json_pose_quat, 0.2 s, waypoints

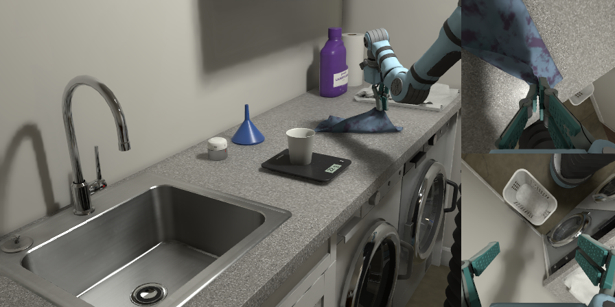R 521 -387 217, 0 0 -100, 0 100 0, 120. L 468 249 102, 15 -19 -97, 25 -94 23, 2. Camera -1048 954 580, 92 -12 -36, -14 -99 -5
{"right": {"position": [0.521, -0.387, 0.217], "rotation": [0.000, 0.000, 1.000, -0.001], "gripper": 0.120}, "left": {"position": [0.468, 0.249, 0.102], "rotation": [0.107, 0.983, 0.135, 0.062], "gripper": 0.002}}

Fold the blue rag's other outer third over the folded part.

{"right": {"position": [0.521, -0.388, 0.216], "rotation": [0.000, 0.000, 1.000, 0.000]}, "left": {"position": [0.488, 0.210, 0.097], "rotation": [0.111, 0.984, 0.126, 0.063], "gripper": 0.003}}
